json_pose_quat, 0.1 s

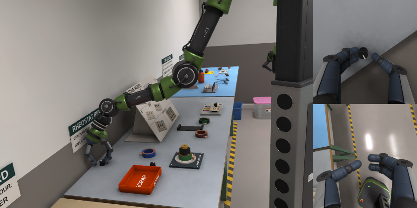R 341 -557 200, 31 -40 -86, -85 -52 -7, 13, tips 0 -16 130, 12 14 131, -12 14 130. L 390 685 21, 0 1 -100, 20 98 0, 30, tips 0 24 145, 12 -23 147, -12 -23 146. Base. Camera -673 1132 572, 78 -56 -28, -61 -79 -9
{"right": {"position": [0.341, -0.557, 0.200], "rotation": [0.099, 0.838, -0.480, 0.241], "gripper": 0.013, "thumb": [0.000, -0.016, 0.130], "index": [0.012, 0.014, 0.131], "middle": [-0.012, 0.014, 0.130]}, "left": {"position": [0.390, 0.685, 0.021], "rotation": [0.002, -0.101, -0.995, -0.003], "gripper": 0.030, "thumb": [0.000, 0.024, 0.145], "index": [0.012, -0.023, 0.147], "middle": [-0.012, -0.023, 0.146]}, "base": [0.000, 0.000, 0.000]}

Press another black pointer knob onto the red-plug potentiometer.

{"right": {"index": [0.012, 0.015, 0.131]}, "left": {"position": [0.391, 0.684, 0.021], "thumb": [0.000, 0.025, 0.146]}}
